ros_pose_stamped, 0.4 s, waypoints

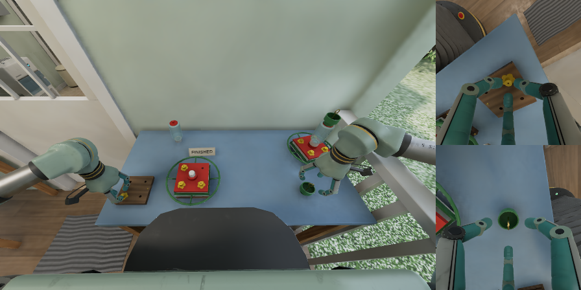R 361 -367 94, 0 0 -100, -63 78 0, 65, tips 0 -40 147, 35 20 147, -35 20 147. L 342 371 53, 0 0 -100, 5 100 0, 24, tips 0 20 146, 17 -10 146, -18 -10 147. Base. Camera 102 -1 598, 66 -1 -75, -1 -100 0
right_pose: {position: {x: 0.3614, y: -0.3667, z: 0.0939}, orientation: {x: 0.331, y: -0.943, z: -0.001, w: 0.000}}
right_gripper: {position: 0.0649}
right_thumb: {thumb_x: 0.0000, thumb_y: -0.0403, thumb_z: 0.1468}
right_index: {index_x: 0.0349, index_y: 0.0204, index_z: 0.1466}
right_middle: {middle_x: -0.0351, middle_y: 0.0204, middle_z: 0.1467}
left_pose: {position: {x: 0.3418, y: 0.3707, z: 0.0533}, orientation: {x: -0.026, y: -1.000, z: 0.001, w: 0.002}}
left_gripper: {position: 0.0242}
left_thumb: {thumb_x: 0.0000, thumb_y: 0.0196, thumb_z: 0.1463}
left_index: {index_x: 0.0175, index_y: -0.0099, index_z: 0.1464}
left_middle: {middle_x: -0.0177, middle_y: -0.0104, middle_z: 0.1466}
base: {forward: 0.0000, left: 0.0000, turn_left: 0.000}

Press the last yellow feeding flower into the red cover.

right_pose: {position: {x: 0.3612, y: -0.3667, z: 0.0940}, orientation: {x: 0.331, y: -0.944, z: -0.001, w: 0.000}}
right_thumb: {thumb_x: 0.0000, thumb_y: -0.0407, thumb_z: 0.1469}
right_index: {index_x: 0.0352, index_y: 0.0201, index_z: 0.1466}
right_middle: {middle_x: -0.0354, middle_y: 0.0206, middle_z: 0.1467}
left_pose: {position: {x: 0.3410, y: 0.3690, z: 0.0408}, orientation: {x: -0.030, y: -1.000, z: 0.001, w: -0.002}}
left_gripper: {position: 0.0241}
left_index: {index_x: 0.0171, index_y: -0.0101, index_z: 0.1466}
left_middle: {middle_x: -0.0172, middle_y: -0.0101, middle_z: 0.1467}
base: {forward: 0.0001, left: 0.0000, turn_left: 0.000}
